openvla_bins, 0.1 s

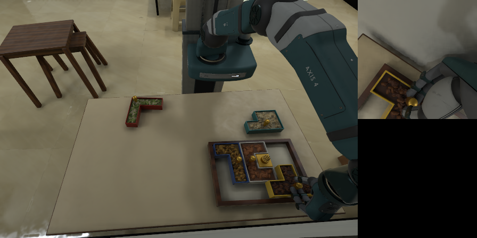R 321 185 456, 7 -3 100, -7 100 4, 14, tips 15 28 125, 24 57 125, 7 56 126. Base. Camera 1346, -1 -56 -83

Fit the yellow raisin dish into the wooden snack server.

127 128 129 128 128 128 0 128 128 128 128 128 128 128 128 128 128 128 128
